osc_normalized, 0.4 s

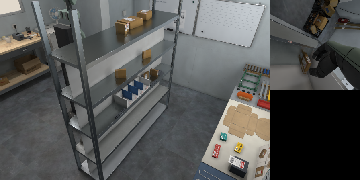R 470 -522 176, 14 -90 -41, 56 42 -71, 39, tips 19 27 149, 31 85 150, 9 85 150, -13 48 79. Base. Camera -1509 -1921 1440, 68 45 -58, 56 -83 1

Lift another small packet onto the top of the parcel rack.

[0.204, -0.158, -0.444, -0.131, 0.160, 0.179, 0.32, 0.000, 0.000, 0.000, 0.000, 0.000, 0.000, 0.000, 0.000, 0.000, 0.000, 0.000, 0.000, 0.000, 0.000, 0.000]
